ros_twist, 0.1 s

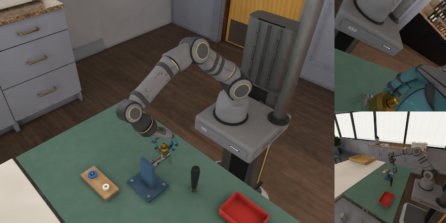R 444 -9 130, 0 0 -100, -80 59 0, 28, tips 12 18 104, 20 59 105, 5 59 105. Base. Camera 943 516 899, -54 -55 -64, -72 70 0

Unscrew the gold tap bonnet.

twist: {linear: {x: -0.002, y: 0.000, z: -0.009}, angular: {x: 0.00, y: 0.00, z: -0.35}}
gripper: {position: 0.028}
thumb: {thumb_x: 0.000, thumb_y: -0.031, thumb_z: 0.000}
index: {index_x: 0.001, index_y: 0.020, index_z: 0.000}
middle: {middle_x: 0.000, middle_y: 0.021, middle_z: 0.001}
cmd_vel: {linear: {x: 0.000, y: 0.000}, angular: {z: 0.00}}
